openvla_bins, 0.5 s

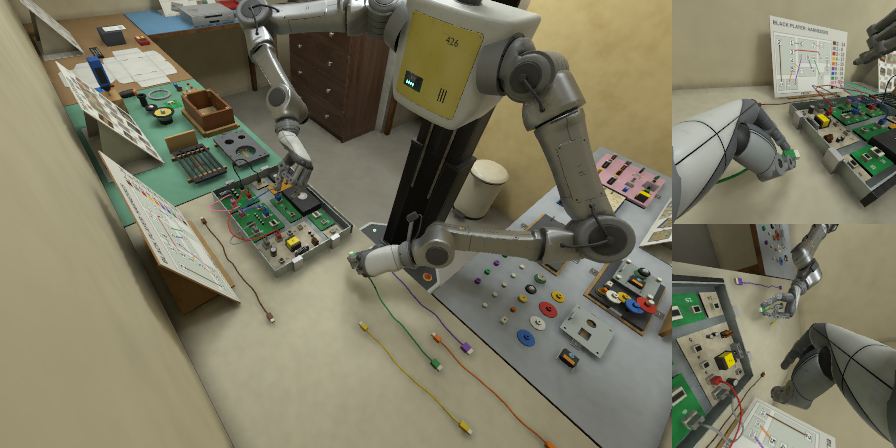R -135 -91 828, -45 88 17, 81 48 -34, 17, tips 15 27 134, 16 75 135, 7 47 80, -11 44 71. L 52 92 857, -45 8 89, 84 -31 45, 3, tips 16 -35 134, 17 -61 135, 7 -48 68, -11 -46 60. Base. Camera 760, 7 -67 -74

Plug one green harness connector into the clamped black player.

128 128 128 128 128 128 42 128 128 128 128 128 128 128 128 128 128 128 128 132 82 79 77 153 168 0 130 119 121 131 137 120 128 128 128 128 128 128 128 128 128
